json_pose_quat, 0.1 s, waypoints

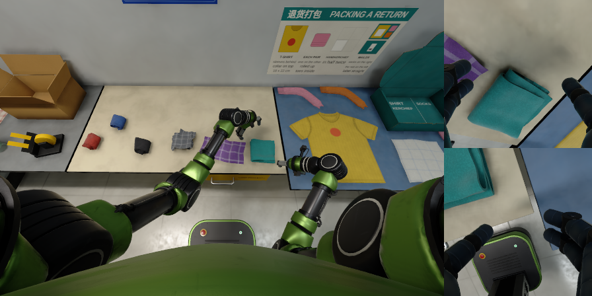R 402 -311 890, 28 0 -96, -26 -96 -8, 55, tips 0 -36 145, 12 36 147, -12 36 147. L 611 -146 893, 15 -23 -96, 51 -82 27, 100, tips 0 59 146, 12 -58 147, -12 -58 147. Base. Head 0 62. Camera 97 -1 1665, 47 0 -88, 0 -100 0
{"right": {"position": [0.402, -0.311, 0.890], "rotation": [0.020, -0.981, 0.133, -0.138], "gripper": 0.055, "thumb": [0.000, -0.036, 0.145], "index": [0.012, 0.036, 0.147], "middle": [-0.012, 0.036, 0.147]}, "left": {"position": [0.611, -0.146, 0.893], "rotation": [0.132, 0.952, 0.274, 0.041], "gripper": 0.100, "thumb": [0.000, 0.059, 0.146], "index": [0.012, -0.058, 0.147], "middle": [-0.012, -0.058, 0.147]}, "base": [0.000, 0.000, 0.000], "head": [0.000, 1.084]}

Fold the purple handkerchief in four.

{"right": {"position": [0.402, -0.311, 0.891], "rotation": [0.017, -0.982, 0.132, -0.135], "gripper": 0.056, "index": [0.012, 0.036, 0.146]}, "left": {"position": [0.606, -0.143, 0.890], "rotation": [0.126, 0.958, 0.255, 0.038], "gripper": 0.090, "thumb": [0.000, 0.051, 0.146], "index": [0.012, -0.051, 0.147], "middle": [-0.012, -0.050, 0.147]}, "base": [0.000, 0.001, 0.000], "head": [0.003, 1.083]}
